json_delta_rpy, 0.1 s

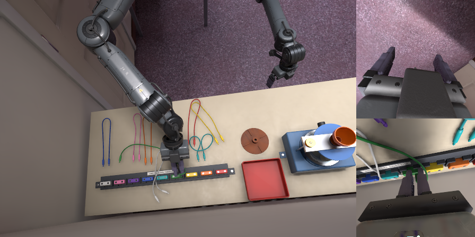R 653 -496 820, 60 -24 -76, 36 93 0, 14. L 445 130 630, 0 0 -100, 0 -100 0, 94. Base. Camera 791 -454 1638, -37 5 -93, 43 89 -12

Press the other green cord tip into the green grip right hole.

{"right": {"position": {"x": -4.9, "y": 0.2, "z": 3.1}, "rotation": {"roll": -0.7, "pitch": 0.1, "yaw": 0.5}}}
